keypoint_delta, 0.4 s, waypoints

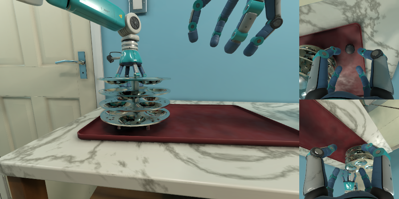R 123 -52 237, -22 93 30, -96 -26 12, 80, tips 0 -46 123, 47 0 123, 0 47 123, -46 0 123. L -68 45 502, 4 100 -5, -48 6 88, 58, tips 0 36 123, 35 0 123, 0 -35 123, -35 0 123. Base. Head 22 11. Camera 141, 0 20 98, 100 0 0

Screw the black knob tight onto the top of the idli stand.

R500500500504502500496500501t500500500i501500500m500500500r500500500 L504530494479495511502506514t500500500i500500500m500499500r500500500 B500500500
